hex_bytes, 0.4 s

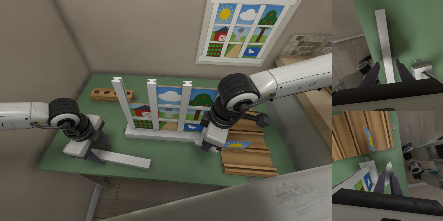R 139 466 201, -1 100 0, -43 0 -91, 17. L -245 539 202, 0 100 0, 18 0 98, 60. Base. Head -12 53. Camera 1338, 0 80 60, 100 0 0

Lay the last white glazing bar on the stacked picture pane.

6D58653418108006F2FFF800800800800800800889800800800800800
